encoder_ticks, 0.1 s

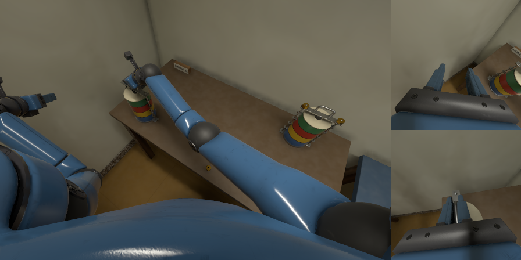R joints -41 54 46 21 -48 154, 648 364 1003, 41 72 -56, 87 -49 0, 13. L joints 59 26 108 33 -90 150, 483 644 1044, 77 21 -60, 26 -96 0, 50. Torso joints 628. Base. Camera 97 5 1537, 50 4 -87, 7 -100 0
1577,2665,2568,2289,1505,3803,13,2717,2346,3279,2427,1019,3760,50,628,0,0,2048

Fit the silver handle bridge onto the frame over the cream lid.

1577,2666,2556,2292,1515,3798,0,2717,2346,3278,2427,1019,3760,50,628,0,0,2048
